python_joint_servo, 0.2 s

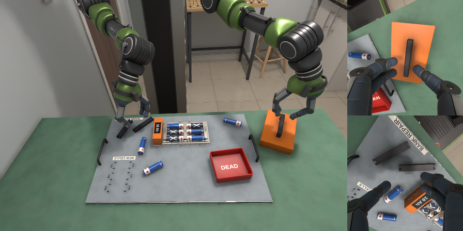R joints -35 -3 89 -39 -77 -98, 424 -57 78, 0 2 -100, -76 65 1, 53, tips 0 -34 145, 12 35 146, -12 35 147. L joints 28 1 89 -20 -65 -139, 438 440 99, -6 -13 -99, 41 90 -15, 27, tips 0 23 146, 12 -22 146, -12 -22 146. Torso joints 820. Base. Camera 923 120 574, -71 -6 -70, -3 100 -6
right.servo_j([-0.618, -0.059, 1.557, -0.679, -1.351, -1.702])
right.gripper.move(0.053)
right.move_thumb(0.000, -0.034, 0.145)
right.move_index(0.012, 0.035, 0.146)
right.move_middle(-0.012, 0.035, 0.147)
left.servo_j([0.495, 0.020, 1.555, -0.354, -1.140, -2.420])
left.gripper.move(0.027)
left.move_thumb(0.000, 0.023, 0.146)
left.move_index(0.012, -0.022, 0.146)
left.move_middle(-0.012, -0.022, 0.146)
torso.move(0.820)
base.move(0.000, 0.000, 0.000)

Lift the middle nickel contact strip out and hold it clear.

right.servo_j([-0.707, 0.085, 1.406, -0.658, -1.558, -1.421])
right.gripper.move(0.031)
right.move_thumb(0.000, -0.022, 0.145)
right.move_index(0.012, 0.023, 0.146)
right.move_middle(-0.012, 0.023, 0.147)
